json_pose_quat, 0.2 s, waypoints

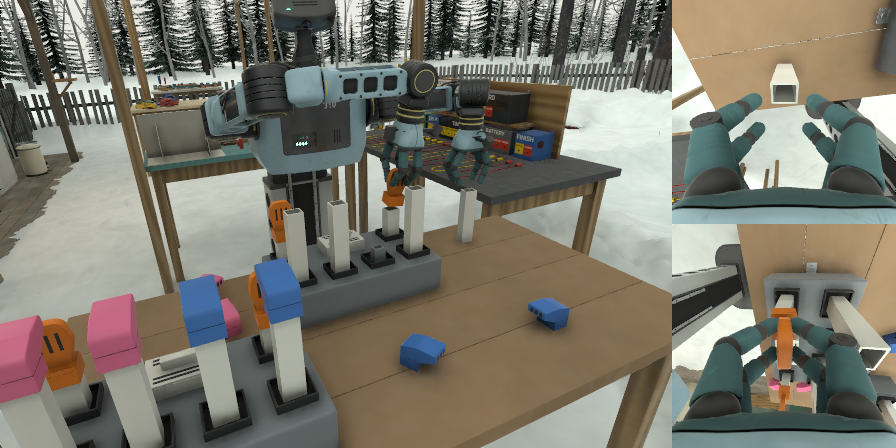R 366 102 230, -13 -11 -99, 99 0 -13, 7, tips 19 -11 130, 19 13 131, -19 12 131, -19 -12 130. L 314 348 177, 0 0 -100, -14 -99 0, 45, tips 19 31 131, 19 -31 131, -19 -30 131, -19 30 131. Base. Camera 1124 -363 505, -85 34 -40, 39 92 -4
{"right": {"position": [0.366, 0.102, 0.230], "rotation": [0.009, -0.702, -0.707, 0.084], "gripper": 0.007, "thumb": [0.019, -0.011, 0.130], "index": [0.019, 0.013, 0.131], "middle": [-0.019, 0.012, 0.131], "ring": [-0.019, -0.012, 0.130]}, "left": {"position": [0.314, 0.348, 0.177], "rotation": [0.002, -0.998, 0.070, -0.002], "gripper": 0.045, "thumb": [0.019, 0.031, 0.131], "index": [0.019, -0.031, 0.131], "middle": [-0.019, -0.030, 0.131], "ring": [-0.019, 0.030, 0.131]}, "base": [0.000, 0.000, 0.000]}

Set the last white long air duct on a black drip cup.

{"right": {"position": [0.364, 0.102, 0.222], "rotation": [0.009, -0.697, -0.713, 0.079], "gripper": 0.000, "thumb": [0.019, 0.009, 0.120], "index": [0.019, -0.018, 0.113], "middle": [-0.019, -0.018, 0.113], "ring": [-0.019, 0.016, 0.114]}, "left": {"position": [0.313, 0.347, 0.158], "gripper": 0.046}}
